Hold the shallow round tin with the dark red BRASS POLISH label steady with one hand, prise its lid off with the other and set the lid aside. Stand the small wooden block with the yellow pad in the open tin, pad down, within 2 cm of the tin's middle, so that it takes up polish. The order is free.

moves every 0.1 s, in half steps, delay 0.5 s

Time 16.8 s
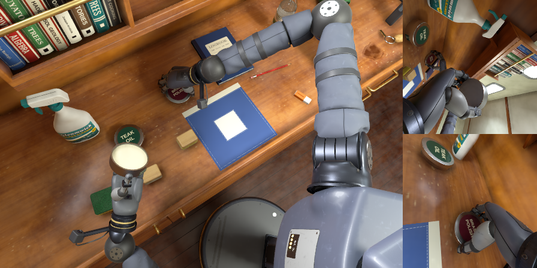C570 R493712365501599515401499513085t515498625i521597625m504599625r488593622l473595607e586625369 L467653286531417545520459411076t515496625i522406625m504405625r487411622l472413610e513703187

Rt500498500i500502500m500502500r500502500l500502499
Rt500498500i500503500m500503500r500504500l500503499
Rt500498500i500503500m500504500r500505500l500505498
Rt500494499i500506499m500505500r500511500l500508496 Lt505446486
Rr500508500l499507496
Rt501497499r500505500
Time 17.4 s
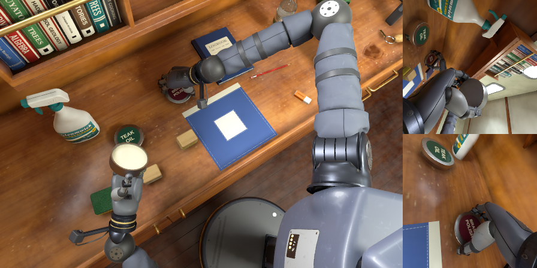C570 R493712365501599515401499513090t515495624i521599625m504600625r487594622l473594607e586625369 L467653286531417545520459411076t515496625i522406625m504405625r487411622l472413610e513703187

hold
Ri500499500
hold
hold
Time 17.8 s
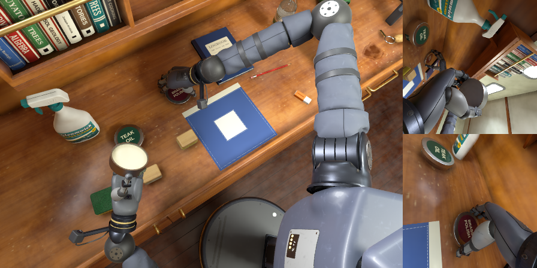C570 R493712365501599515401499513096t514489623i521605624m504605625r487604622l473601604e586625369 L467653286531417545520459411076t516496625i522406625m504405625r487412622l472413610e513703187

hold
hold
hold
R502498499
R502486499
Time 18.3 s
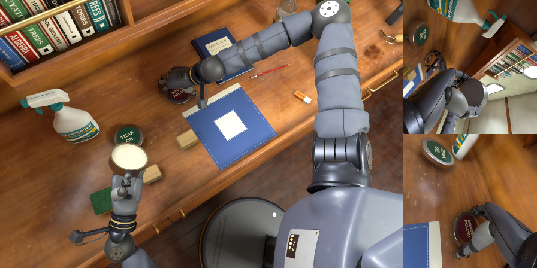C570 R493712365501599515401499513096t515488623i521605624m504606625r487606622l473601604e586625369 L467653286531417545520459411076t516496625i522406625m504405625r487412622l472413610e513703187

R499470498 Lt502445485i497534497
R498446496
R497426488496500502500
R491416473493496503500
R486416458487494506500e520516499
R480420445485492510500
R476424436483492510500
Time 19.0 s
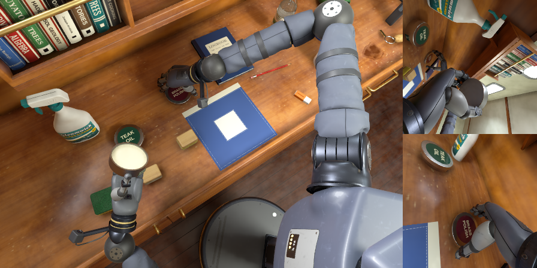C570 R493709365501599515401499513096t515488623i521606624m504606625r487606622l473601604e588626369 L467653286531417545520459411076t516496625i521406625m504405625r487412622l472413610e513703187

R474426433481492511500
R473426431481492511500
R473426431480490514500 Lt501446485i499534497r502507499
R473426431480490514500
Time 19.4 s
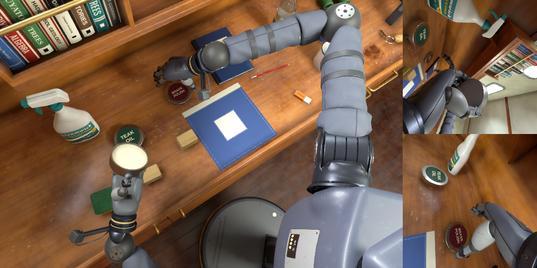C570 R491692359497599510401496510096t515488623i521606624m504606625r487606622l473601604e594629369 L467652286531417545520459411076t516496625i520406625m504405625r487412622l472413610e513703187

R474426433479492512500
R474428433481492511500
R473428431481490511500
R475428430479490512500
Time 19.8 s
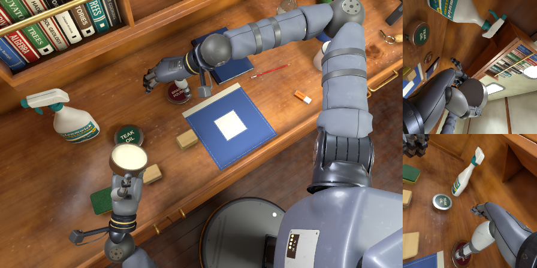C570 R486676345489599496401489505096t515488623i521606624m504606625r487606622l473601604e592622368 L467653286531417545520459411076t516496625i520406625m504405625r487412622l472413610e513703187

R476430432480492514500
R479434428480492514500
R486444420479492512500
R492460415481492511500
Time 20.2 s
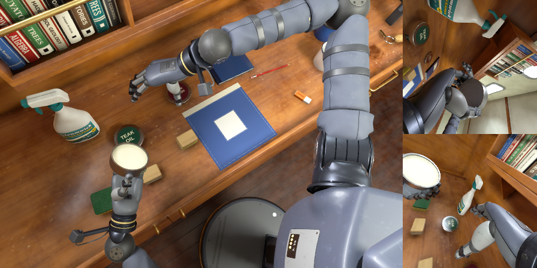C570 R480660329481596481402481501096t515488623i521606624m504606625r487606622l472601604e588613366 L467653286531417545520459411076t514496625i521406625m504405625r487412621l472413610e513703187

R495480416483492510500
R496498422486494509500e471466481
R493520439492496506500e464478486 Lt504445486i498533497r502507500
R487536455495496503500
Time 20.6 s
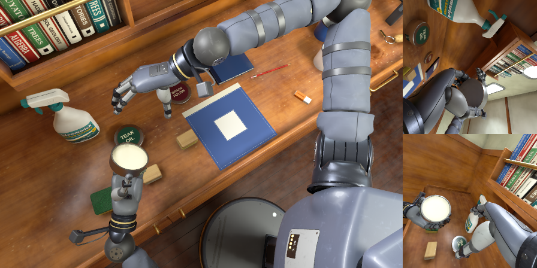C570 R474645313474590466404472498096t515488623i521606624m504606625r487606622l472602604e583605364 L467653286531417545520459411076t514496625i521406625m504405625r487412621l472413610e513703187

R486538471496498502500
R487534482
R491522491
R497510493
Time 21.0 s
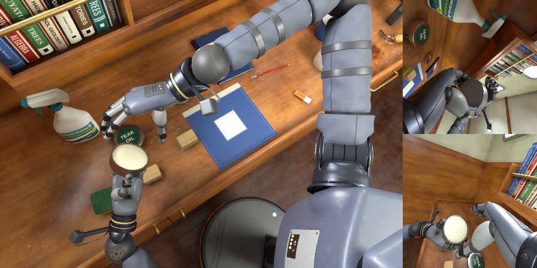C570 R473640295470584454407464497096t515488623i521606624m504606625r487606622l472602604e578597360 L467653286531416545520459411076t514496625i521406625m504405625r487412621l472413610e513703187

R500504496
hold
R500500500
hold
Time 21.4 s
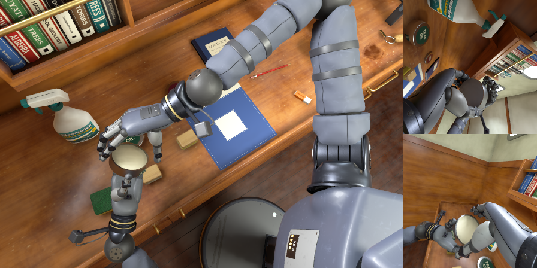C570 R470647288469582452407463496096t515488623i521606624m504606625r487606622l472602604e569601361 L467653286531417545520459411076t515496625i521406625m504405625r488411621l472413610e513703187

hold
hold
hold
hold
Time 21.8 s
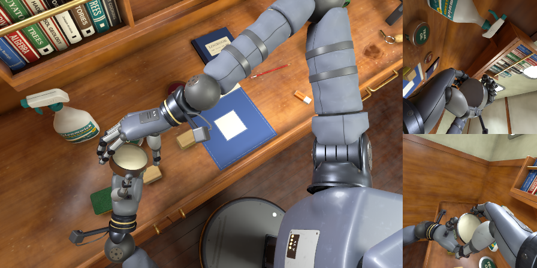C570 R470649287469582452407463496096t515488623i521606624m504606625r487606622l472602603e568603361 L467653286531417545520459411076t515496625i521406625m504405625r488411621l472413610e513703187

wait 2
Rt500502501i500499501m500499500l500499500
Rt500510502i500490502m500495500r500495500l500496502
Ri500491501l500495503
Ri500494500m500495500l500495502 Lt505445486m501520498r502508500
Rt500503500i500496500m500495500r500496500l500496502
Rt500502500i500495500m500495500l500499501
Rt500503500i500495500m500495500r500496500l500492502
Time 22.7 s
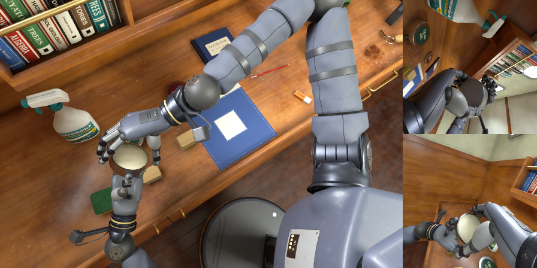C570 R469649287469582452407463496096t515488623i521606624m504606625r487606622l472602604e568602361 L467653286531417545520459411076t515496625i521406625m504405625r488411621l472413610e513703187

Ri500501500m500495500r500496500l500496502
Rt499498500i500501500m500495500r500496500l500495501
Rt500505501i500494501m500499500r500492500l499504499 Lr501506500
Rt500517501i500488501m500496500
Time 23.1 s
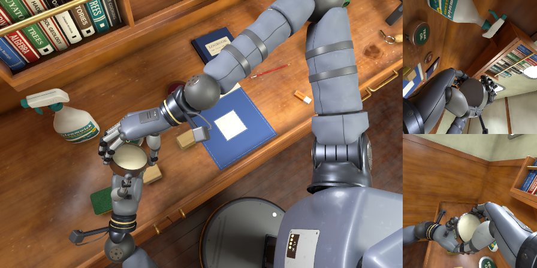C570 R469649287469582452407463496084t515498625i521595625m504599625r487600622l473594607e568602361 L467653286531417545520459411076t516496625i521406625m504405625r488412621l472413610e513703187

Rt501529499i500483500m500493500
Rt501529498i499483500m500491500r500497500
hold
Rr501496500
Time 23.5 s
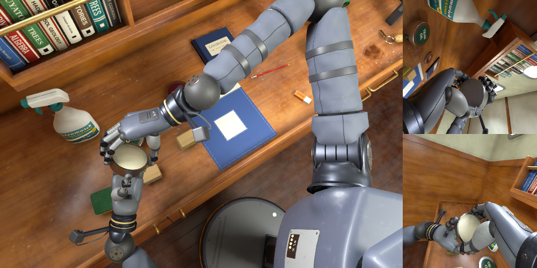C570 R469649287469582452407463496081t515499625i521595625m504595625r487595622l473586610e567602361 L467653286531417545520459411076t516496625i521406625m504405625r488412621l472413610e513703187

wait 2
Lt501460494i498523500m501514500r501504500
Lt500488500i499507501m500504500r500501500
Lt500501500i500499500m500499500r500499500l500499500
Lt500502500i500498500m500498500r500498500l500498499
Lt500503500i500497500m500497500r500496500l500497499
Lt500503499i500496500m500496500r501495500l500495498
Lt500513498i500491499m500491500r501489500l500490496
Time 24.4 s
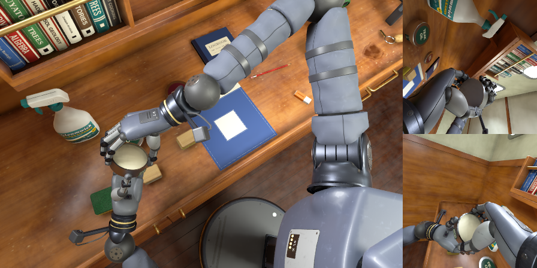C570 R469649287469582452407463496076t516502625i521593625m504595625r487590622l472590609e567602361 L467653286531417545520459411076t516496625i521406625m504405625r487412621l472413610e513703187

Lt500514498i500493499r501488500l500488495
Lt499510499
Lt499502500r500494500l499492496
Ll499494497
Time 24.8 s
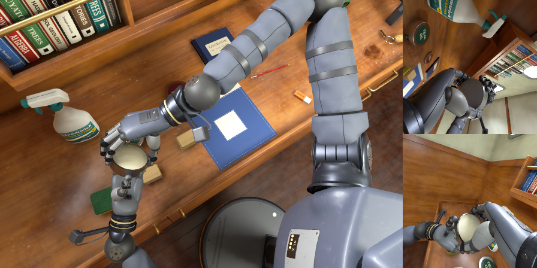C570 R469649287469582452407463496076t516502625i521592625m503594625r487590622l472590609e567602361 L467652286531417545520459411083t516500624i521402625m503402625r487408622l473412610e513703187

hold
R501496502t499528499m501491500r500496500 L500502500
R505486506 L498506496t500499500
R511474514 L497510493
